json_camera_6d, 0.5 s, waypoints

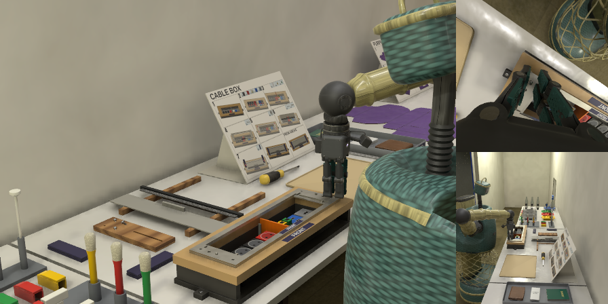R 269 92 1661, 3 95 30, -38 29 -88, 18. Base. Camera 698, -2 -95 -30
{"arm": {"position": [0.269, 0.092, 1.661], "rotation": [0.925, 0.090, -0.370, -0.380, 0.289, -0.879], "gripper": 0.018}, "base": [0.000, 0.000, 0.000]}

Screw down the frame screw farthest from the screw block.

{"arm": {"position": [0.268, 0.089, 1.670], "rotation": [0.839, -0.188, 0.511, 0.544, 0.234, -0.806], "gripper": 0.018}, "base": [0.000, 0.000, 0.000]}
